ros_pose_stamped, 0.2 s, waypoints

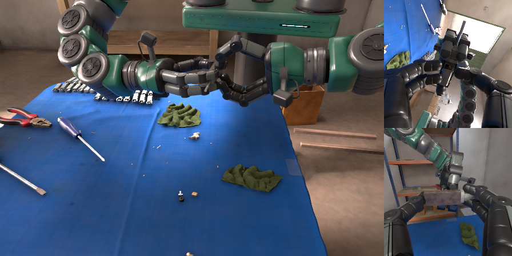R 750 21 881, -5 99 14, 100 5 2, 55, tips 0 -41 145, 12 32 146, -12 30 146. L 755 26 882, 4 -98 -18, 23 -17 96, 18, tips 0 18 130, 12 -17 131, -12 -17 130. Camera 1211 144 1088, -77 -29 -57, -33 94 -2
right_pose: {position: {x: 0.7504, y: 0.0205, z: 0.8811}, orientation: {x: -0.446, y: -0.481, z: -0.525, w: 0.542}}
right_gripper: {position: 0.0550}
right_thumb: {thumb_x: 0.0000, thumb_y: -0.0410, thumb_z: 0.1451}
right_index: {index_x: 0.0115, index_y: 0.0324, index_z: 0.1463}
right_middle: {middle_x: -0.0115, middle_y: 0.0298, middle_z: 0.1462}
left_pose: {position: {x: 0.7548, y: 0.0259, z: 0.8821}, orientation: {x: 0.762, y: 0.102, z: -0.061, w: 0.637}}
left_gripper: {position: 0.0178}
left_thumb: {thumb_x: 0.0000, thumb_y: 0.0181, thumb_z: 0.1297}
left_index: {index_x: 0.0115, index_y: -0.0170, index_z: 0.1306}
left_middle: {middle_x: -0.0115, middle_y: -0.0166, middle_z: 0.1296}

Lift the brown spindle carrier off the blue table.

right_pose: {position: {x: 0.7500, y: 0.0229, z: 0.8813}, orientation: {x: -0.446, y: -0.480, z: -0.525, w: 0.543}}
right_gripper: {position: 0.0000}
right_thumb: {thumb_x: 0.0000, thumb_y: -0.0097, thumb_z: 0.1373}
right_index: {index_x: 0.0115, index_y: 0.0072, index_z: 0.1393}
right_middle: {middle_x: -0.0115, middle_y: 0.0060, middle_z: 0.1393}
left_pose: {position: {x: 0.7546, y: 0.0241, z: 0.8820}, orientation: {x: 0.762, y: 0.102, z: -0.061, w: 0.637}}
left_gripper: {position: 0.0088}
left_thumb: {thumb_x: 0.0000, thumb_y: 0.0135, thumb_z: 0.1297}
left_index: {index_x: 0.0115, index_y: -0.0123, index_z: 0.1306}
left_middle: {middle_x: -0.0115, middle_y: -0.0127, middle_z: 0.1304}
